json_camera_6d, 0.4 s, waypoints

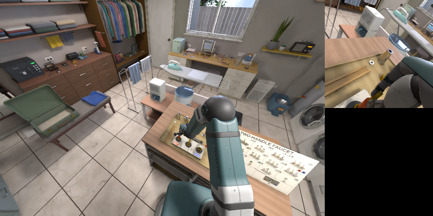R 148 214 914, -14 68 72, 13 -71 69, 0, tips 15 34 124, 17 55 126, 7 44 64. Base. Camera 941, 0 -70 -71
{"arm": {"position": [0.148, 0.214, 0.914], "rotation": [-0.981, -0.192, -0.015, 0.128, -0.709, 0.693], "gripper": 0.000, "thumb": [0.015, 0.034, 0.124], "index": [0.017, 0.055, 0.126], "middle": [0.007, 0.044, 0.064]}, "base": [0.000, 0.000, 0.000]}

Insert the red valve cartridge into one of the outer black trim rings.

{"arm": {"position": [0.142, 0.222, 0.915], "rotation": [-0.982, -0.190, -0.018, 0.124, -0.707, 0.696], "gripper": 0.000, "thumb": [0.017, 0.048, 0.120], "index": [0.018, 0.042, 0.121], "middle": [0.007, 0.045, 0.063]}, "base": [0.000, 0.000, 0.000]}
